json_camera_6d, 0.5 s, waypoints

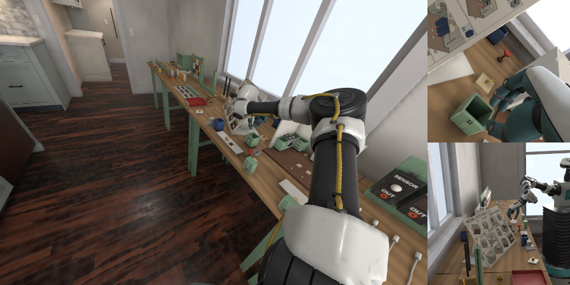R 211 -88 760, 1 77 63, 78 -41 48, 18, tips 15 30 124, 24 63 126, 6 63 125, -10 41 66, -21 40 59. Base. Head -45 30. Camera 503, 13 -79 -61
{"arm": {"position": [0.211, -0.088, 0.760], "rotation": [-0.629, -0.485, 0.608, 0.778, -0.406, 0.480], "gripper": 0.018, "thumb": [0.015, 0.030, 0.124], "index": [0.024, 0.063, 0.126], "middle": [0.006, 0.063, 0.125], "ring": [-0.010, 0.041, 0.066], "little": [-0.021, 0.040, 0.059]}, "base": [0.000, 0.000, 0.000], "head": [-0.787, 0.523]}

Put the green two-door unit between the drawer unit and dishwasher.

{"arm": {"position": [0.213, -0.068, 0.782], "rotation": [-0.463, -0.584, 0.667, 0.887, -0.304, 0.348], "gripper": 0.018, "thumb": [0.015, 0.030, 0.124], "index": [0.024, 0.064, 0.126], "middle": [0.006, 0.063, 0.125], "ring": [-0.010, 0.041, 0.066], "little": [-0.021, 0.040, 0.059]}, "base": [0.000, 0.000, 0.000], "head": [-0.786, 0.523]}
